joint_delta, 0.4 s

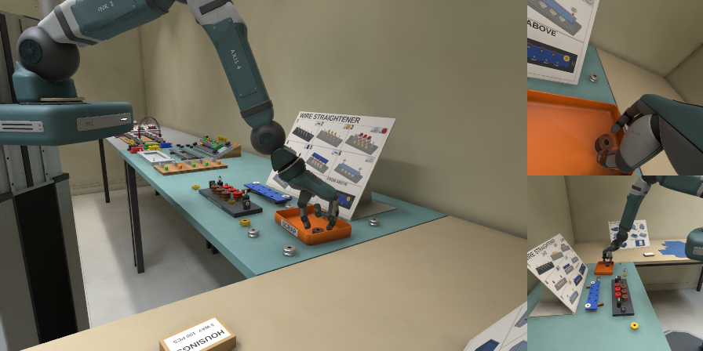R joints -3 59 100 -16 9, 649 54 34, 1 10 -99, 100 -8 0, 21, tips 15 22 125, 15 72 126, 7 44 69. Torso joints 730. Base. Camera 631 -688 331, -14 96 -24, 99 15 0

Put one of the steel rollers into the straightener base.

R501389615499475505t500496500i500503500m500500504 B500500500
